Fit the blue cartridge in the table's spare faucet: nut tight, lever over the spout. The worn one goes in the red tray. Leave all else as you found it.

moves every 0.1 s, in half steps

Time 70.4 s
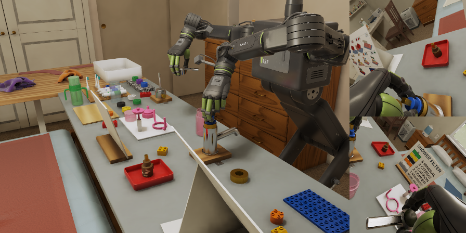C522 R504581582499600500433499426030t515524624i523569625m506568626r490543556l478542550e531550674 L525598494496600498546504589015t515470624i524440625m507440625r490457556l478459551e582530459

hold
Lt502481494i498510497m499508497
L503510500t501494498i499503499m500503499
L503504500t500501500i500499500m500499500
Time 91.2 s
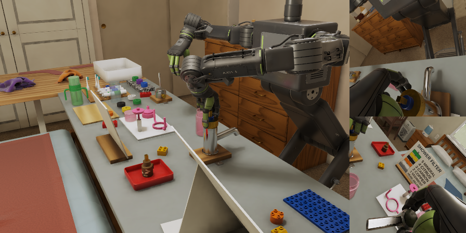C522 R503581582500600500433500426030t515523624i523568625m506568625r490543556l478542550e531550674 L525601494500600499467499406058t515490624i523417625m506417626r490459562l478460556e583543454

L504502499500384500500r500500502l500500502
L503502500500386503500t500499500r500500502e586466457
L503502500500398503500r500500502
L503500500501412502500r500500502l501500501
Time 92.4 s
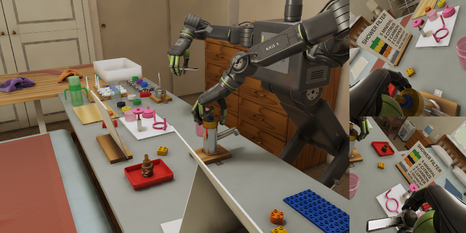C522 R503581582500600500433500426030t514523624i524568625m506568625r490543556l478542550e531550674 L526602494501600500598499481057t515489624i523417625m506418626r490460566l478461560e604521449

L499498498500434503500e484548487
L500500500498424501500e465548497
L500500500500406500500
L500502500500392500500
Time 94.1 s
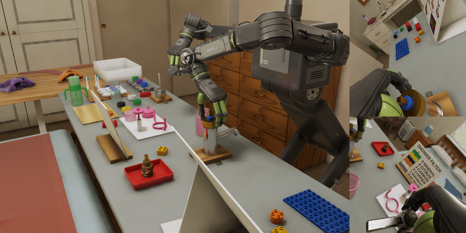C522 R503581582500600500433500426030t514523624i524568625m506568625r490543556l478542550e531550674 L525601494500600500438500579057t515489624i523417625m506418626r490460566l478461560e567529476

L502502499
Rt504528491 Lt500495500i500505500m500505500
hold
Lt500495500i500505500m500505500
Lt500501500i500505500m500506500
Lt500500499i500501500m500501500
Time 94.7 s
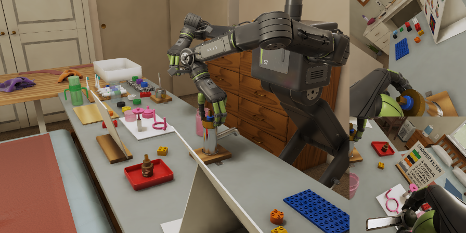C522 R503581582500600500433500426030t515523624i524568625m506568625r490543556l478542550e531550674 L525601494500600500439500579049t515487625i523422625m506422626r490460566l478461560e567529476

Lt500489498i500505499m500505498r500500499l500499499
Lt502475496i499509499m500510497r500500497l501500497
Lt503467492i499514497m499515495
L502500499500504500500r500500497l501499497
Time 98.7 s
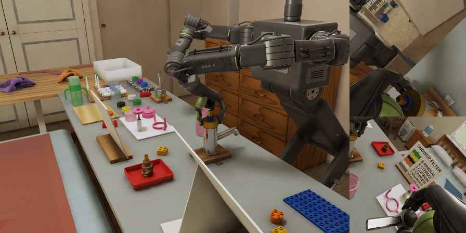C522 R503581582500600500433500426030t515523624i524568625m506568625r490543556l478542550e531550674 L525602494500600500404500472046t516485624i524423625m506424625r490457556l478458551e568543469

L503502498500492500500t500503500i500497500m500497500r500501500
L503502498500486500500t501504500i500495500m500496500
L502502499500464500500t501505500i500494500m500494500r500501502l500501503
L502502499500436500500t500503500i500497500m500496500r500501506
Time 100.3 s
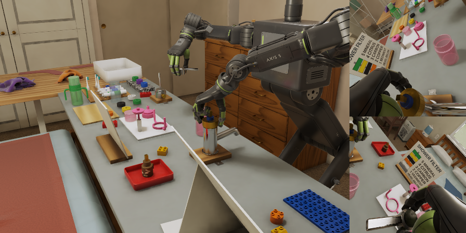C522 R504581582500600500433500426030t515523624i524568625m506568625r490543556l478542550e531550674 L525602494499600500583501444057t515489624i524417625m506417625r490460566l479460559e605524447

L503502500499454498500e491448527
L503500500499454498500e496474514
L503502500500448500500e498508497
L500502500498440501500e495538484
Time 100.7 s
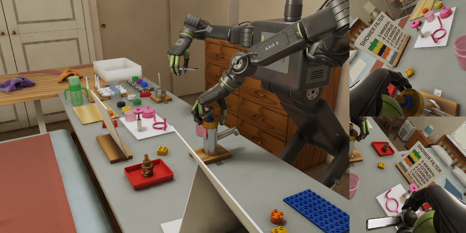C522 R503581582500600500433500426030t515523624i524568625m506568625r490543556l478542550e531550674 L525602494501600500597499477057t515489624i524417625m506417625r490460566l479460559e604519450

L499500498500436503500e489550483
L499500498500432503500e477542493
L502500499500414500500
L503500500500396500500
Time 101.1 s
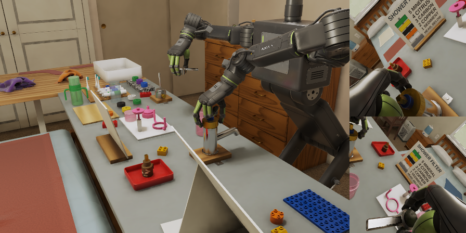C522 R504581582500600500433500426030t515523624i524568625m506568625r490543556l478542550e531550674 L525602494500600500595500531057t515489624i524417625m506417625r490460566l479460559e598527449

L501500502498388501500e410488561
L501502502498384501500
L503502500500382500500e418498570
L504502499499382498500e427496573
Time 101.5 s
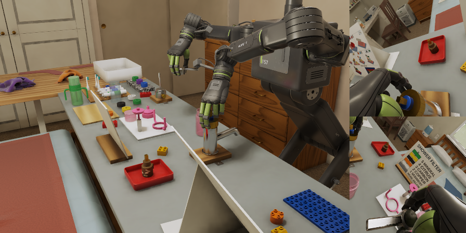C522 R503581582500600500433500426030t515523624i524568625m506568625r490543556l478542550e531550674 L525602494499600500538500592057t515489624i524417625m506417625r490460566l479460559e580526462

L503502500499384498500
L503504500499386498500e452502561
L504502499500398500500e466498550
L503498500500416500500
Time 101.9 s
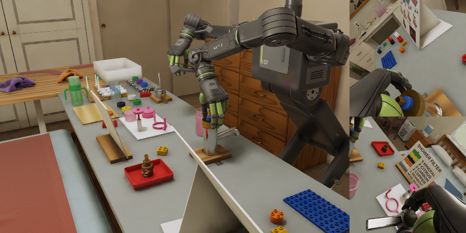C522 R503581582500600500433500426030t515523624i524568625m506568625r490543556l478542550e531550674 L525602494500600500457500590057t515489624i524417625m506417625r490460566l479460559e569527475

L503502500500452500500
hold
hold
hold
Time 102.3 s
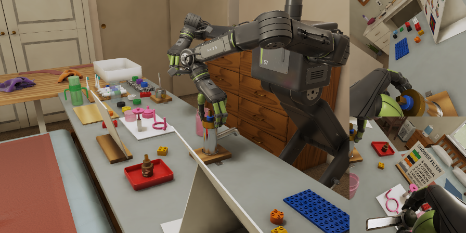C522 R503581582500600500433500426030t515523624i524568625m506568625r490543556l478542550e531550674 L525602494500600499439500579057t515489624i524417625m506417625r490460566l479460559e567529476

Lt500495500i500505500m500505500
L503500498
Lt500495500i500505500m500505500
Lt500501500i500505500m500505500
Lt500499500i500501500m500501500
Lt501483498i499508499m500508498r500500499l500500499
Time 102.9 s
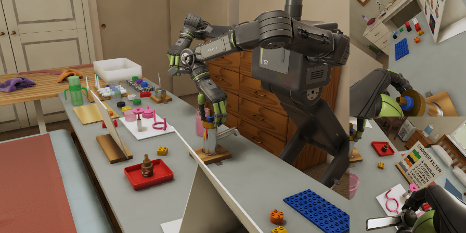C522 R503581582500600500433500426030t515523624i524568625m506568625r490543556l478542550e531550674 L525602494500600499439500579050t515487624i524422626m506423626r490460566l479460559e568529476

Lt503465491i498515497m499515495r500500497l500500497
Lt504454484i498522494m499521492l501500497
L503502498500504500500r500500497
L503500498500528500500t504455484i498525494m500523493r500500497l501499498
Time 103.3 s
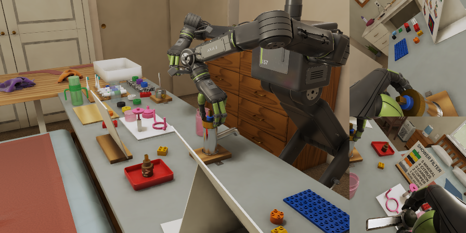C522 R503581582500600500433500426030t515523624i524568625m506568625r490543556l478542550e531550674 L525602494500600500442500581045t515483624i524423625m505424625r490460562l479460556e568529476

L503500498501558502500i498524494m500522493l500500498e514478489
L503502498501582502500r500500497l500500498
L503502498500594500500t505455483m500522492r500500497l500500498
L502502499499598498500e541474465
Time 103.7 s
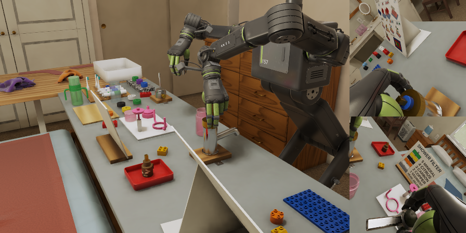C522 R503581582500600500433500426030t515523624i524568625m506568625r490543556l478542550e531550674 L525602494500600500501500600045t515484624i524424625m506424625r490460559l479460553e573524471

L502502499500600500500r500499498l500499498
L502502499502600499500
L502502499502600499500e567490442
L502502499500600500500r499499499l500499499
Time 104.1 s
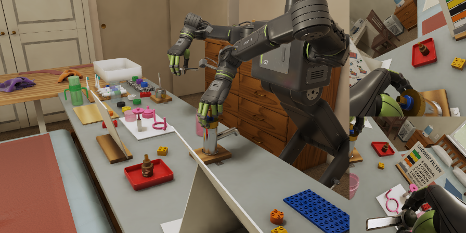C522 R503581582500600500433500426030t515523624i524568625m506568625r490543556l478542550e531550674 L525602494500600500570500571045t515484624i524424625m506424625r490459558l479459552e585521460

Rt502528491i497486496m500487495 L502502499500600500500e577506442
L503502500502600499500
L503504500502598499500r500499499e571512457
L504504499502584499500e549496479
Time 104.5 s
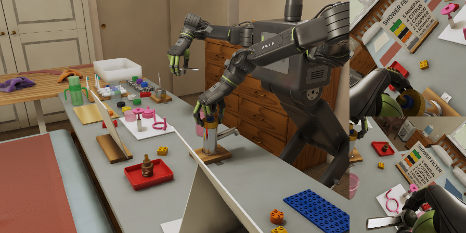C522 R503581582500600500433500426030t515523624i523568625m506568625r490543556l478542550e531550674 L525602494500600500600500505045t515483624i524423625m506424625r490458557l478458551e600523449

L504504499502566499500
L504504499502558499500e516488498
L504504499502556499500e511504494
L503504500502554499500e508542481
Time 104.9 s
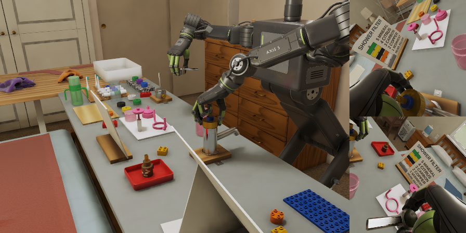C522 R503581582500600500433500426030t515523624i523568625m506568625r490543556l478542550e531550674 L525602494499600500592501461045t515483624i524423625m506424625r490458556l478458551e605522447

L504502502502552499500e507568474
L504502502502554499500
L504502502499562498500
L504502502499572498500
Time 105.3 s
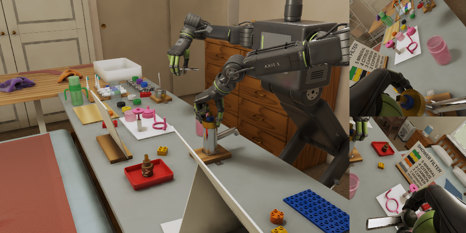C522 R503581582500600500433500426030t515523624i523568625m506568625r490543556l478542550e531550674 L525602494499600500567500426045t515483624i524423625m506424625r490458556l478458551e606536443

L504502502502580499500
L504502502502590499500e445538518
L503502500500598500500
L503502500498602501500e423518541
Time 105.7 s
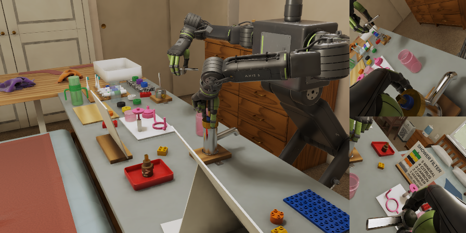C522 R503581582500600500433500426030t515523624i523568625m506568625r490543556l478542550e531550674 L524602494500600501506501400045t516483624i524423625m506424625r490458556l478458551e595545446

Ri498487496 L506502501498600501500
L506502501499588498500
L504502499499576498500e439498548
L504502499500566500500
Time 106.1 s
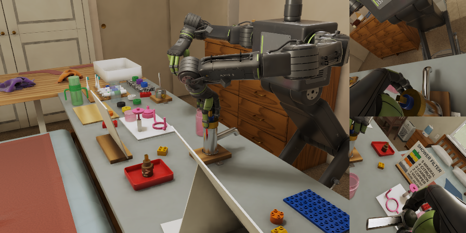C522 R503581582500600500433500426030t515523624i522569625m506568625r490543556l478542550e531550674 L524602494500600501446500416045t518483625i524423625m506425625r490458556l478458551e580547456

L506502498498558501500
L506502498497552500500
L505502496499548498500
L506502495499544498500t496455483i497525494m501520493r500499499
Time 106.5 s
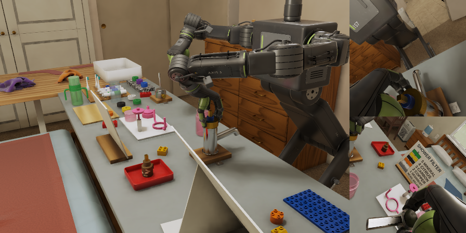C522 R503581582500600500433500426030t515523624i522569625m506568625r490543556l478542550e531550674 L524602495500600501419501441043t525483624i524423625m504426625r490458556l478458551e573548463

L506500495498538501500e483488521
L505500493498524501500t491456483
hold
Lt490456483i499523494
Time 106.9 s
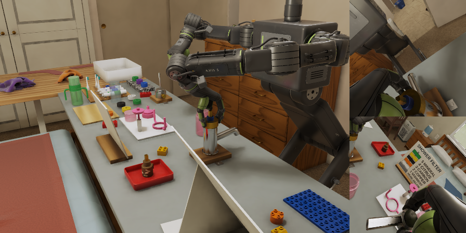C522 R503581582500600500433500426030t515523624i522569625m506568625r490543556l478542550e531550674 L525602494500600500412500452043t525483624i523424625m505426625r490457556l478458551e571546466

hold
Rt501528491i499487497 L503502498498506501500t488456483
L502502499498518501500
L502500499498530501500t487456483
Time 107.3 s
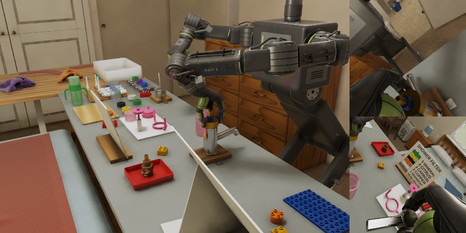C522 R503581582500600500433500426030t514523624i523568625m506568625r490543556l478542550e531550674 L525602494500600500409500459043t524483624i523424625m504425625r490457556l478458551e570546467

L502502499500534500500e489486519
L502502499500532500500t486456482e488478520
L502500499500522500500
hold
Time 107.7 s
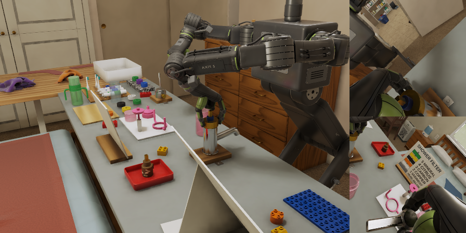C522 R503581582500600500433500426030t514523624i523568625m506568625r490543556l478542550e531550674 L525602494501600500404501473043t524482624i523424625m504425625r490457556l478458551e568544469

Lm502521492
hold
Lt492467490i500516497m502516495
Lt496491499i500505500m501505499
Lt500501500i500499500m500499500
Lt499503500i499497500m500497500
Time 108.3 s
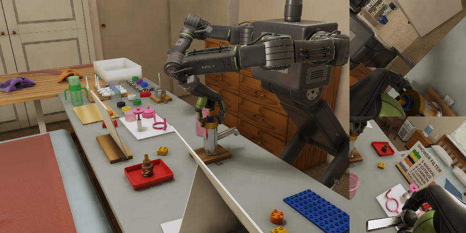C522 R503581582500600500433500426030t514523624i523568625m506568625r490543556l478542550e531550674 L525602494501600500403501474046t525484624i523422626m504423626r490457556l478458551e568544470

L502502499t498506500i500495500m500495500r500500501
Lt494512500i500488500m501488500r500501502l500500503
Lt492509500r500502506l500501504
Lt493504500i500497500m502495500r500501504l501502506
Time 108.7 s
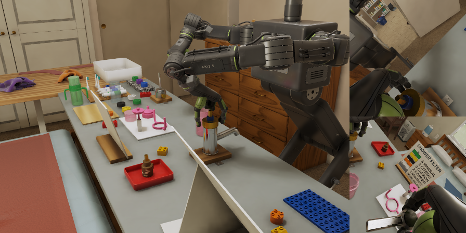C522 R503581582500600500433500426030t514523624i523568625m506568625r490543556l478542550e531550674 L525602494500600500403500476067t519494624i523411626m505412626r490459560l478459554e568544470

R505500496 Lm501501500r500502506l500501503
R507500487500498500500 Lt498498500i501504500r500501505
R509500470500494500500 Ll500500502
R515500445500490500500 Lt499499500
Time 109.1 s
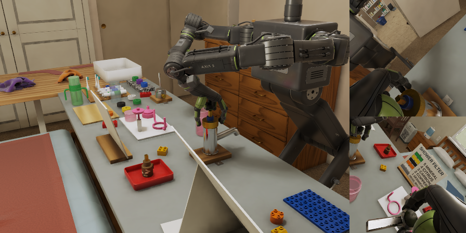C522 R505581577500600500436500424030t514523624i523568625m506568625r490543556l478542550e529550671 L525602494500600500403500476063t516492624i524415626m506414626r490460565l478460557e568544470

R522502419500484500500 L502498499r500500501
R527502399500480500500t503528491 L502488499
R530502390500478500500e438490402 L504470499l501501501
R532500386500476500500 L506440498500498503500e509460498
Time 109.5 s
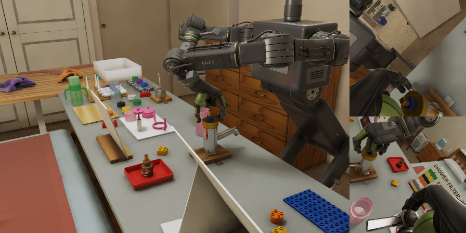C522 R510582555500600500448500414030t514523624i523568625m506568625r490543556l478542550e516549653 L525597494500600500403500476063t515492624i524415626m506414626r490460566l479461559e568542470

R533500387500476500500 L511422489498488501500e515442496
R533502387498478501500 L532434460500458500500e547448460
R532502386498478501500 L551460432500428500500e577472424
R532500383500482500500 L561484416500414500500e600490411
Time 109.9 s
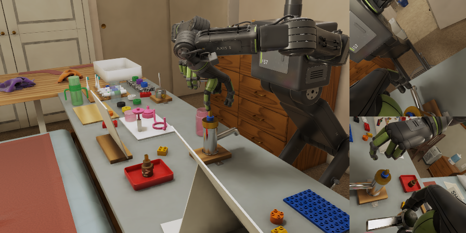C522 R516582530500600500464500407030t514523624i523568625m506568625r490543556l478542550e507547628 L532584484499600499419499441063t515492624i524415626m506414626r490460566l479461559e578532461

R531502384500484500500 L564496414500410500500e616508411
R532502388498486501500 L564498416500408500500e623514420
R531504394498488501500 L562498418500408500500e630514436
R527516405498486501500 L562500418500410500500e632512451
